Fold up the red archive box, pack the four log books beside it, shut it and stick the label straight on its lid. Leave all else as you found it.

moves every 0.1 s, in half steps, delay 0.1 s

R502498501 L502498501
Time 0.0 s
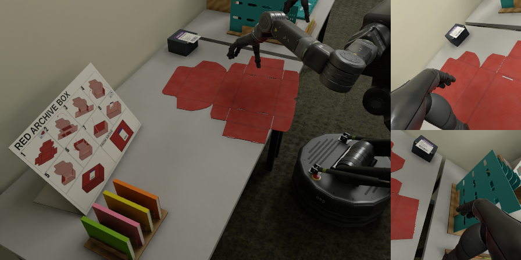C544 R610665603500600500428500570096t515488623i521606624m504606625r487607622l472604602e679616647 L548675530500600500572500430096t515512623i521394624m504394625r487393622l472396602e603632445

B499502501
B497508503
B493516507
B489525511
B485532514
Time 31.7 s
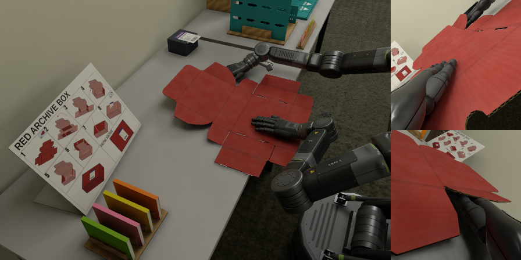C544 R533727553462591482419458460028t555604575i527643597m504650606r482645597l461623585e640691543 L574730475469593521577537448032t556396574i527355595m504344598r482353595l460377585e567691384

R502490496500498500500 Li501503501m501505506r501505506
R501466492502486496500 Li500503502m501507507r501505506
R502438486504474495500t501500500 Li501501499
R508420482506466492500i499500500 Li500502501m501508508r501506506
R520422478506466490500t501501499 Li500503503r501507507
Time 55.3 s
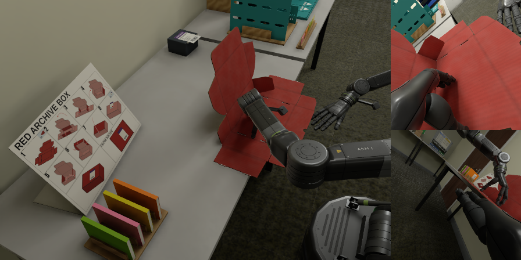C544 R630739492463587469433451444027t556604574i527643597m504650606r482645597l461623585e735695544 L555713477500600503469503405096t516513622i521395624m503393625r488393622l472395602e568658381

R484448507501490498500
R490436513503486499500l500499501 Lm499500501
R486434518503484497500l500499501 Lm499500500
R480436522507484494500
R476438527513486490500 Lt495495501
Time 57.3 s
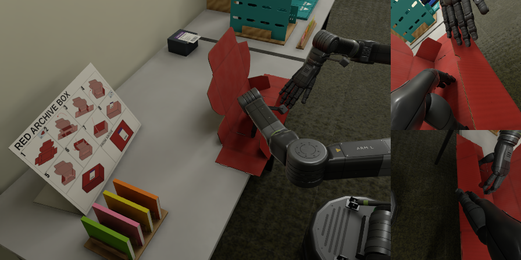C544 R606704507519597513420523445027t556604574i527643597m504650606r485646596l458624584e673684554 L554713478500600503470503405096t515512623i521395624m505392625r488393622l472395602e568658382

Rl501499500 Lm502507502
R499502502r495497503
Rr495497503l500499501 Lt493494501m501507502
Rr494497503l500503496 Lt493494500m501508501
Rr494497503
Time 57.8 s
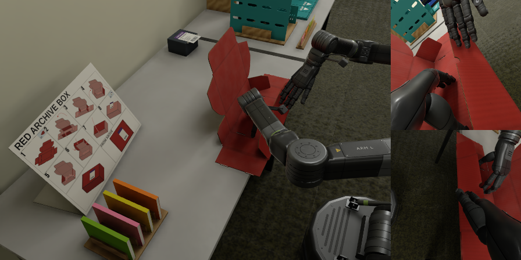C544 R605704507519597514420524445027t556604574i527643597m504650606r484646596l461619590e673684554 L555713478500600503470503405096t515512623i521395624m505393625r488393622l472395602e568658382

hold
Rr495497503 Lt492494501
Lt494494501m501508502
Lt495494501
Lt496494501
Lm500507502
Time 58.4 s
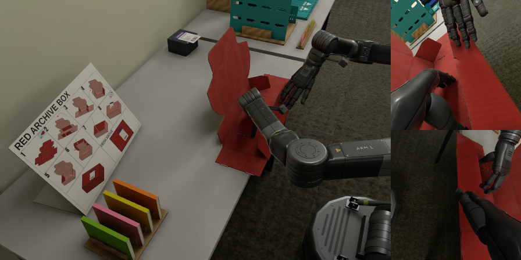C544 R606704507519597514420524445027t556604574i527643597m504650606r482645597l461621588e673684554 L555713478500600503470503405096t515512622i521395624m505394625r488393622l472395602e568658382

Lt497494501
hold
Rr496498503
Lt497495501
hold
Lt497495500
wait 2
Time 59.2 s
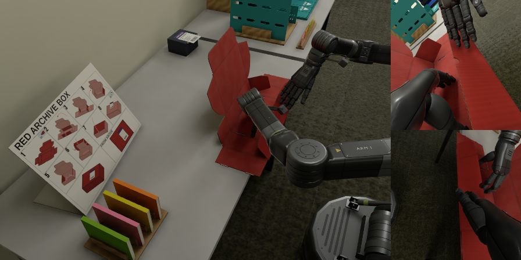C544 R606704507519597514420524445027t556604574i527643597m504650606r482645598l461621588e673684554 L555713478500600503469503405096t515512623i521395624m505394625r488393622l472395602e568658382

Rr496499501 Lt496495501m499508502
Rr497498502 Lt497495501
Rr497499500 Lm499508501
Rl499502497
Rr497499500
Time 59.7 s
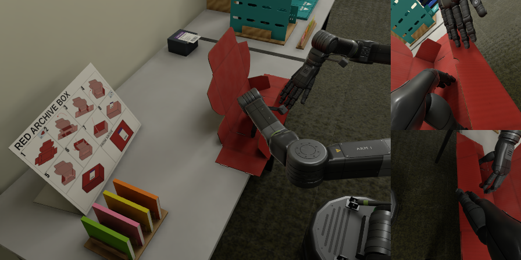C544 R606704507519597514420524445027t556604574i527643597m504650606r482645597l461621588e673684554 L555713478500600503469503405096t515513622i521395624m504394625r488393622l472395602e568658382

Rr497498501
hold
Rr497497502
Rr497499501
R502500501r497500500
R519488497501494498500 Lm500507502
R541474491501484498500r497499501
R558472485501476498500r498499501
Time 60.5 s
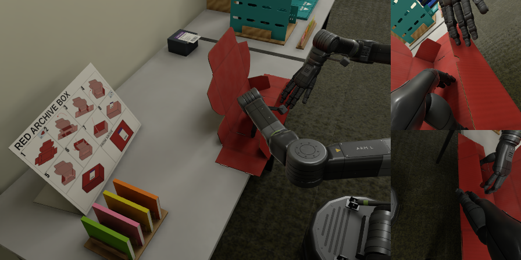C544 R608703507519597514421524443027t556604574i527643597m504650606r481646596l461620588e673683554 L555713478500600503469503405096t515512622i521395624m504394625r488393622l472395602e568658382

R566484482501474498500r499499502
R574504489499476497500r502499502
R577518502499478497500r503500501l499503496
R568524534
R552520569500494500500m500499500l500499500
